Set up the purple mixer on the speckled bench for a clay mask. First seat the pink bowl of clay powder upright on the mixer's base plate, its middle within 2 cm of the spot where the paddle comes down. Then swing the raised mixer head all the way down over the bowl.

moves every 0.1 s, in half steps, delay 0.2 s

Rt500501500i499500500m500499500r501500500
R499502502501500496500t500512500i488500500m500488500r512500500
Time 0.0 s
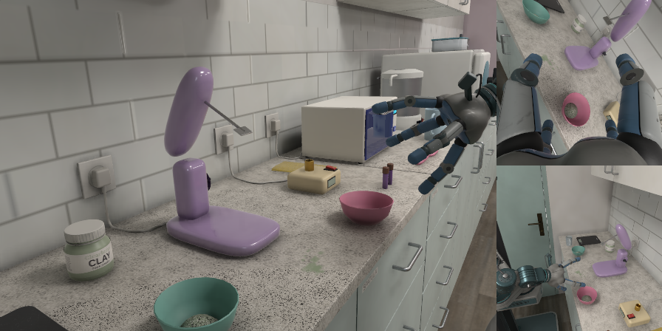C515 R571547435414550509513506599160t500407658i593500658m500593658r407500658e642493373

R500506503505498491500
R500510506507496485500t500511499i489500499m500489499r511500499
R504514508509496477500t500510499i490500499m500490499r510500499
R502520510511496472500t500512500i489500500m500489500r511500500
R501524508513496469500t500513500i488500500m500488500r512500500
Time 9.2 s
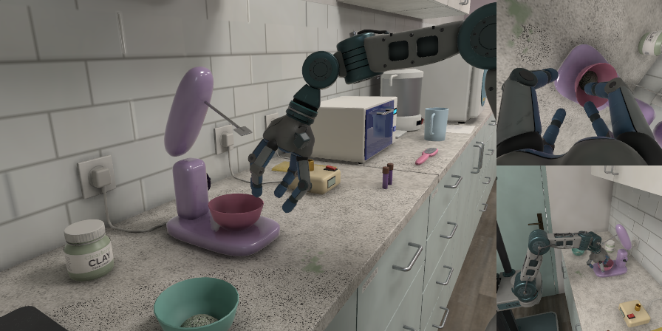C515 R505563439452588500437465569069t500438658i526500657m500526658r446500658e598496405

R544434469502528520500
R534426476501530517500
R517418480503530515500
R495412488504528517500
R476410498505526515500
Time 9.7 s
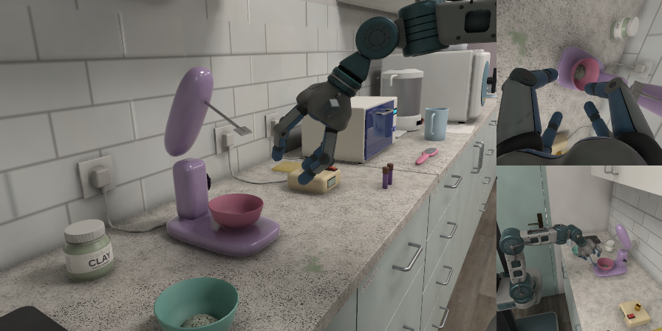C515 R515543432439578517465455582069t500438658i526500657m500526658r438500658e619492391

R461408506505522512500
R450410510505522510500
R447412513505522510500
R444414513506520508500
R440418518506518508500
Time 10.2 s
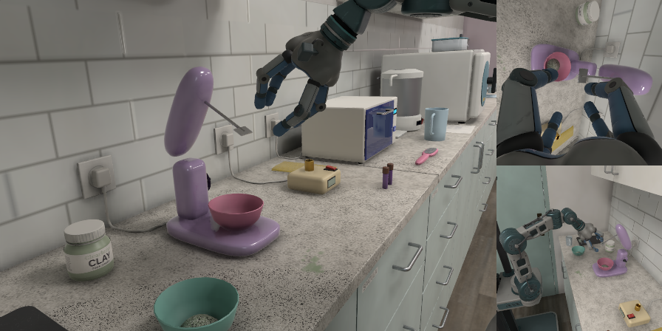C515 R506521433436570532487449585069t500438658i526500657m500526658r438500657e616492393

R434424522506518508500
R427438530505516507500e358512500
R419452536506512505500
R420468542505508504500
R424480540
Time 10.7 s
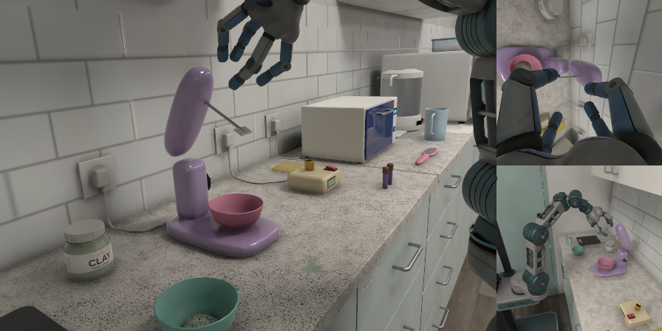C515 R488499440437564544504446584069t500438658i526500657m500526658r438500657e580494395

R439488535
R457492526
R474496515
R489498507503502500500
hold
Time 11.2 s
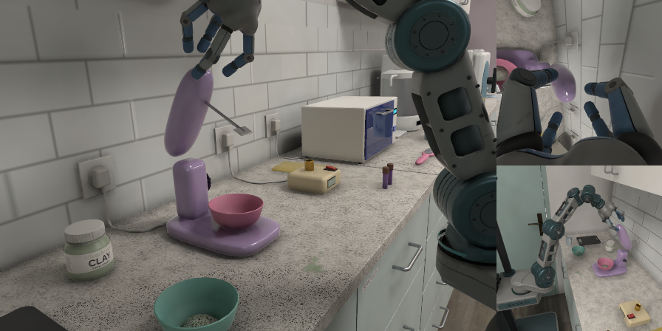C515 R473496448437564545505446584069t500438658i526500657m500526658r438500657e559497395

hold
R499502502
R492514509498500499500
R481528516497500497500
R478542520495500496500
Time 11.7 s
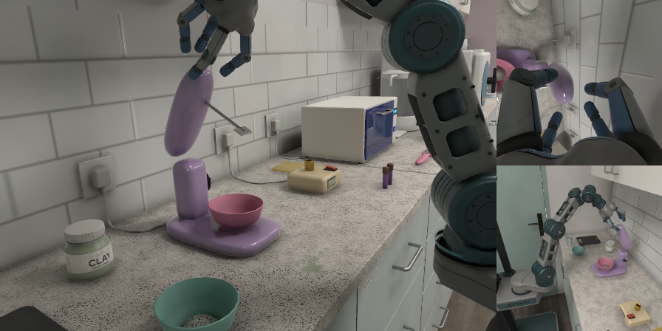C515 R472497449438564546506445584069t500438658i526500657m500526658r438500657e558498395

R482546519497500495500e486524522
R499540504497500495500
R513536488497500495500
R531528476494500492500
R543526468491500489500
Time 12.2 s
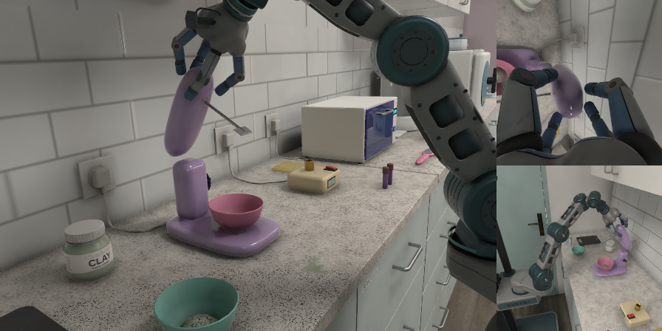C515 R470508451441568544504448585069t500438658i527500658m500526658r438500657e558502399

R547532464489500485500i497500499
R551538462489500485500i495500499m500498499
R548544462489500485500i494500499m500497499
R548548465487500484500i493500498m500496498
R542552470487500484500i492500498m500495498
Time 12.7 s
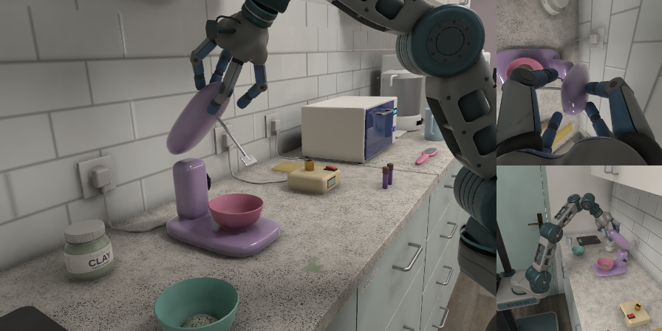C515 R483516441448576539499454589070t500438658i527500658m500527658r438500657e568499396

R535554474489500485500
R531550479490500487500i494500498m500498500
R526546482492500488500i497500498m500500501
R520542488492500491500i499500498m500502501
R515538492494498492500i501500498m500503501
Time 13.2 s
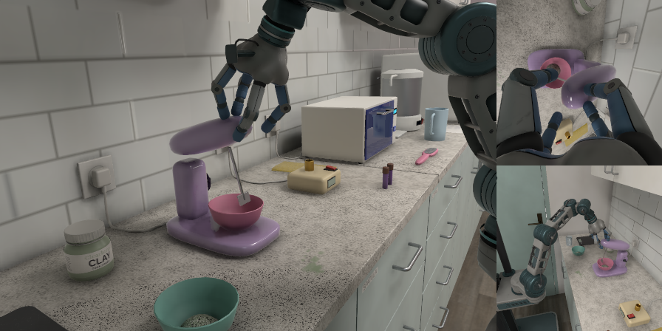C515 R492529434458585532494463593066t500438658i524500657m500523657r438500657e575499396

R512532495495500493500i504500500e506516500
R507528495495500496500i504500501e501514498
R504524495495500496500i505500503e503514500
R505520497i502500502e500514497
R503516497i499500502m500501500e500510497
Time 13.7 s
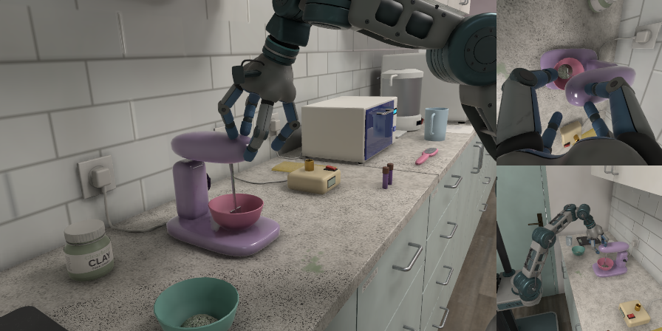C515 R495537433462588528492467594069t500438658i527500656m500526657r438500657e578503395

Ri495500501
hold
Ri494500501
R500512503t500506500i515500501m500519501r506500500
R503496500t500494500i551500496m500541500r494500500
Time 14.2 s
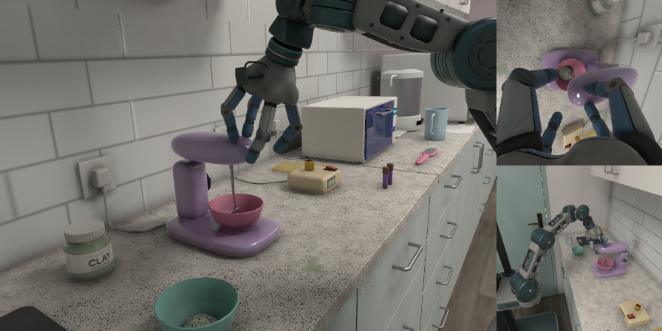C515 R495537432461588528493467594070t500438658i527500658m500527657r438500657e579504395

R511474493t500481500i566500493m500550500r481500500
R528452476503500500500t500470500i561500493m500549499r468500500
R552444460506500505500t500476500i526500500m500529500r477500501
R566454454509500508500i509500502m500519498r484500499
R564470455509500508500t500494499
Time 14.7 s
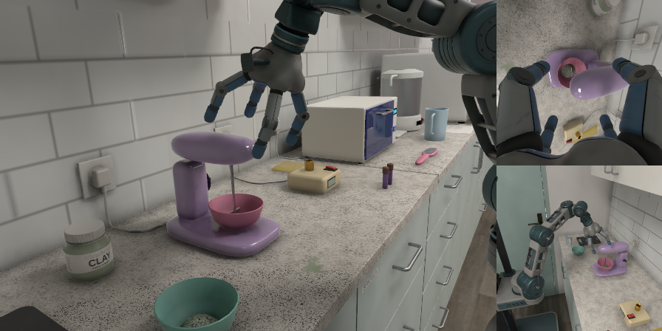C515 R501528427460587529493466594154t500412658i595500655m500586659r413500658e584497393

R551482465508500506500i499500501
R535490474505500504500
R516496487
R504500495
R500502500
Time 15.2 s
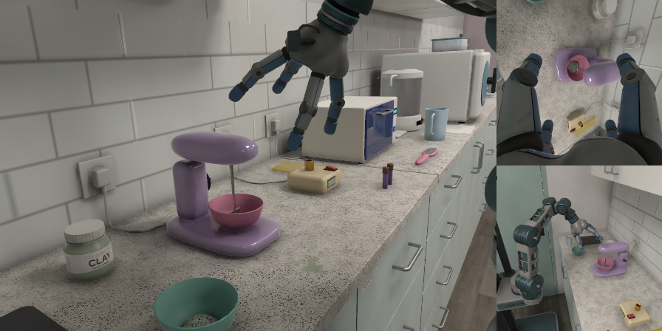C515 R513523419455583534495460591160t500406657i594500657m500593658r407500658e598494391

hold
hold
hold
hold
hold
